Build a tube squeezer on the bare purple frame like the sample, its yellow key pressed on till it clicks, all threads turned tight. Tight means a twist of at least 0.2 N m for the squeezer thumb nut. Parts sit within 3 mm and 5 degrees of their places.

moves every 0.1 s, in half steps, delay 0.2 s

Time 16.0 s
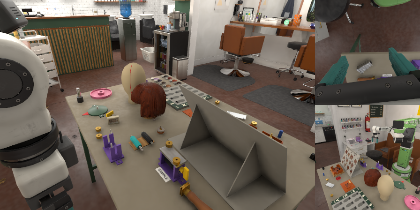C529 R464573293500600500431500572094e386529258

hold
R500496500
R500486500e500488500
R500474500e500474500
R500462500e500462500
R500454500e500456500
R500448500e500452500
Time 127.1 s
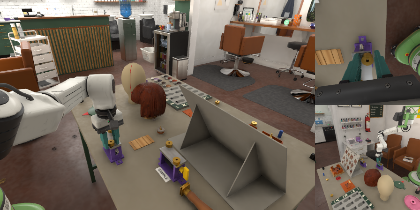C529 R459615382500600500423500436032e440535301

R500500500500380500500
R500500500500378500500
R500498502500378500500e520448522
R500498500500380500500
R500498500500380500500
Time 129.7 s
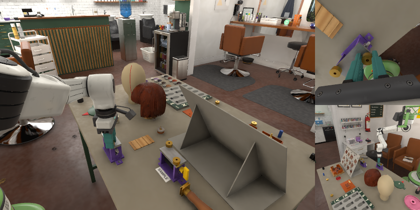C529 R459615382500600500499500400024e445524304

R500500500500620500500
R500500500500620498500
R500500500500622498500e472554495
R500500500500622500500
R500500500500622498500
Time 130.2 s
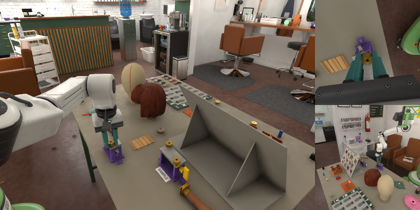C529 R459615382500600500405500468023e439539301

R500500500500622498500e465560504
R500500500500620498500
R500498500500620498500
R500498500500622498500e462560518
R500498500500622498500
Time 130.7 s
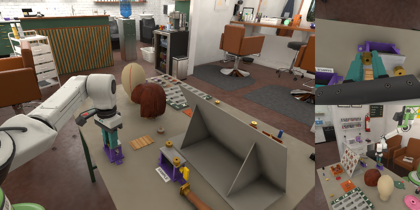C529 R459615382500600500430500571023e430554302

R500498500500622498500
R500498500500620500500e456558531
R500498500500620500500
R500498500500622498500e455552541
R500498500500614498500
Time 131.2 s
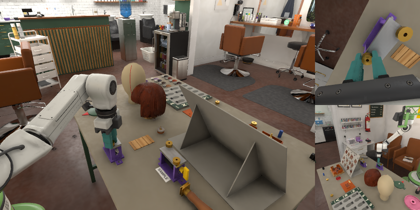C529 R459615382500600500523500597023e418571308

R500498500500572500500
hold
hold
hold
R500498500500500500510
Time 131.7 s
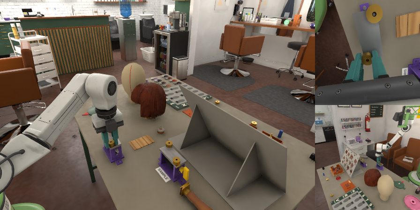C529 R459615382500600500584500554023e410580317

R500498500500500500509
hold
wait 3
R498500500500472500500e514486483
R498500500500424500500
R500498500500392500500e543452456
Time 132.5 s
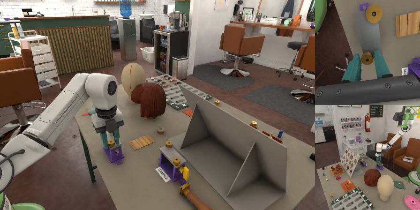C529 R459615382500600500584500554032e410580317

R500498500500382500500
R500500500500380500500e547440459
R500500500500378502500
R500498500500378502500
R500498500500378500500e541438476
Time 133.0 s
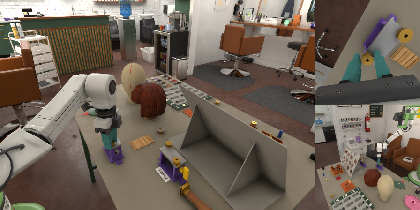C529 R459615382500600500509500600032e420568307

R500498500502380500500
R500500500500380502500e540434484
R500500500500378502500
R500498500500378500500
R498498500500380500500
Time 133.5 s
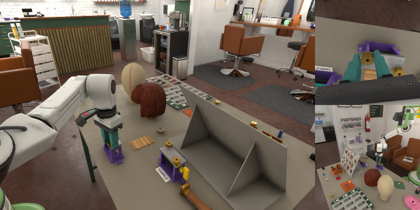C529 R459615382500600500414500551032e432552301

R500498500500380500500e530440501
R500500500500380502500
R500498500500378500500
R500498500500378500500e525444511
R500498500500378500500
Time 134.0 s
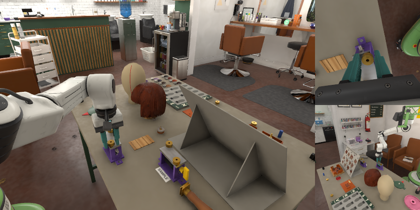C529 R459615382500600500417500445032e440536301

R500500500500380502500
R500500500500380502500e520448516
R500498500500378500500
R500498500500378500500
R498500500500380500500e516450522
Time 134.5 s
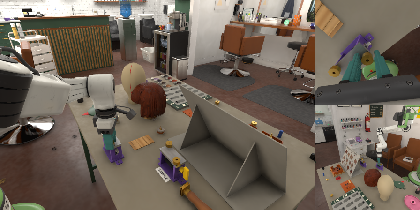C529 R459615382500600500513500401032e446522305

R500500500500380500500
R500498500500404502500
R500498500500452502500
hold
hold
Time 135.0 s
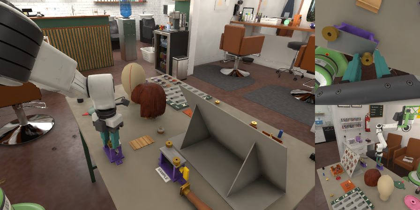C529 R459615382500600500593500463032e450509311

R500500500500502500468
hold
hold
hold
hold
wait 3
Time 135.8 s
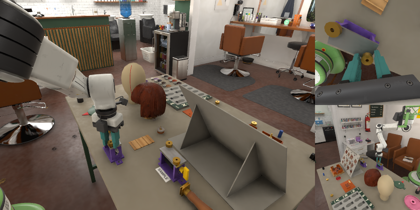C529 R459615382500600500595500467032e450509311

hold
R500498500
R500498500500506498500
R500498500500544498500
R500498500500586500500
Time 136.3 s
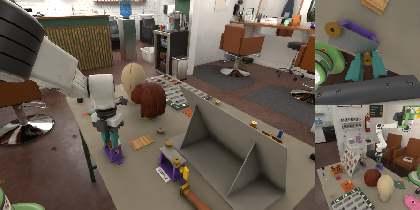C529 R459615382500600500594500467024e450509311

R500498500500606500500e488536479
R500498500500608500500
R500498500500608500500
R500498500500610500500
R500498500500610500500e484542484
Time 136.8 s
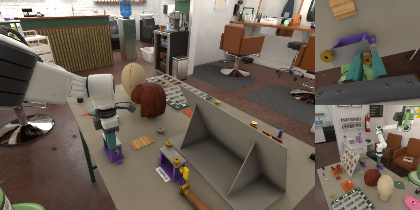C529 R459615382500600500541500409024e448517307

R500498500500610498500
R500498500500610498500
R500498500500608498500e479546488
R500498500500608500500
R500498500500610500500
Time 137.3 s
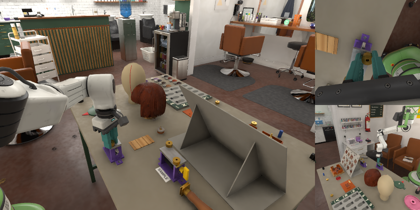C529 R459615382500600500444500417024e443530302

R500498500500610498500e477548493
R500498500500610498500
R500498500500608498500
R500498500500608498500
R500498500500610498500e469550505
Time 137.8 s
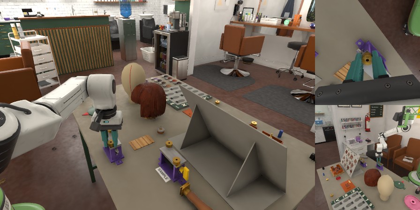C529 R459615382500600500400500504024e437543301

R500498500500610498500
R500498500500610500500
R500498500500602500500e468550513
R500498500500566500500
R500498500500528500500
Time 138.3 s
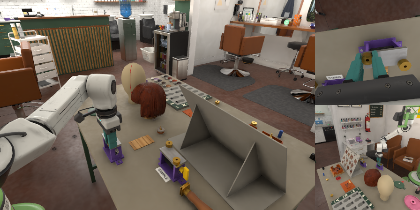C529 R459615382500600500448500586024e428558303

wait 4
R498498500
hold
hold
R498496500500544500500
R498496500500588500500e483522508
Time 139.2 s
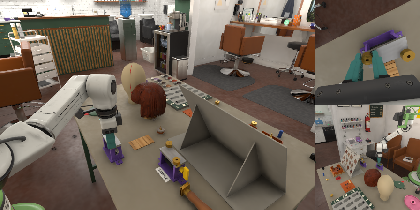C529 R459615382500600500466500594025e425561304

R498498500500608498500e494506501
R500498500500600498500e496504502
R500498498500562500500
R500498498500524500500
hold
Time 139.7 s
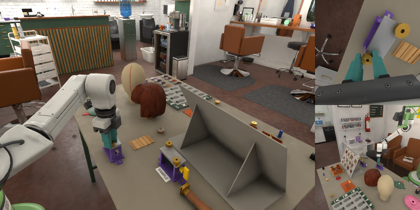C529 R459615382500600500539500592025e423565305

hold
R500500500500502500511
hold
hold
hold
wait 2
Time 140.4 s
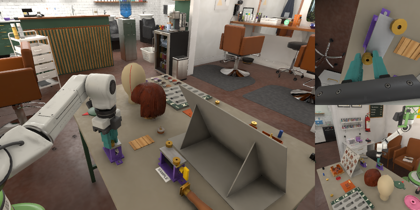C529 R459615382500600500543500590031e422566305

R500496500498498500500
R500486500496490496500e513486495
R499476506497482492500e527466489
R493470525496468485500e545450497
R487468549494458479500e548454519
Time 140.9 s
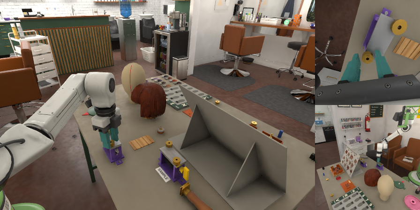C529 R459614382501600499541500591036e423565305

R475478580495452475500e545474549
R466492603497450473500e540488571
R463498615499450474500e537492583
R463496615503452474500e531492586
R463496617505452476500e525492585
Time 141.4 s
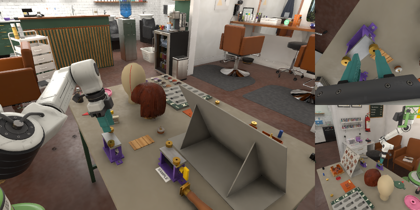C529 R453608401524597500499500600036e435556314

R461496616507452477500e521492585
R461496618509450475500e507504579
R461496618511450477500e500506574
R458498620515450477500e500498570
R459504614516452480500e501496563
